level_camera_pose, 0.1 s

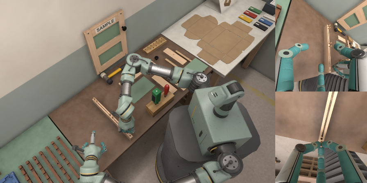R -94 1145 460, -2 100 -6, 90 5 43, 3, tips 0 -10 146, 9 5 146, -8 4 146. L -263 1064 373, -13 57 81, 7 -81 58, 78, tips 0 47 147, 41 -24 147, -40 -24 146. Base. Camera 1233, -3 84 54, 100 3 0
R476786365498600494590505543003t500500500i500500500m500500500 L434766343487557581507419558078t500500500i500500500m500500500 B500500500

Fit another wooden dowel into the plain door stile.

R476787365498600493590505543000t500505497i492495495m508496496
